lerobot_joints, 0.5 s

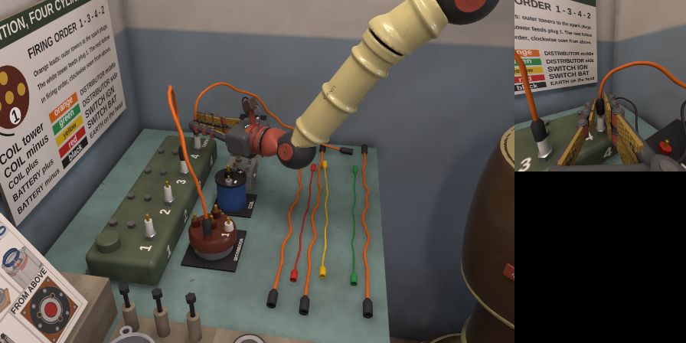R joints 50 24 82 42 -147 55 -19, 456 -690 940, 24 -97 -11, -97 -24 3, 16. Torso joints 263. Base. Camera 969 184 1471, -51 -65 -55, -78 62 0
{"j1.pos": 49.6, "j2.pos": 23.6, "j3.pos": 82.1, "j4.pos": 41.7, "j5.pos": -147.2, "j6.pos": 55.4, "j7.pos": -18.9, "grip.pos": 12, "t1.pos": 262.6, "forward.pos": 0.0, "left.pos": 0.0, "turn_left.pos": 0.0}

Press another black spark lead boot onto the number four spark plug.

{"j1.pos": 49.6, "j2.pos": 24.9, "j3.pos": 81.6, "j4.pos": 41.5, "j5.pos": -146.9, "j6.pos": 54.3, "j7.pos": -18.7, "grip.pos": 7, "t1.pos": 262.3, "forward.pos": 0.1, "left.pos": 0.1, "turn_left.pos": 0.0}
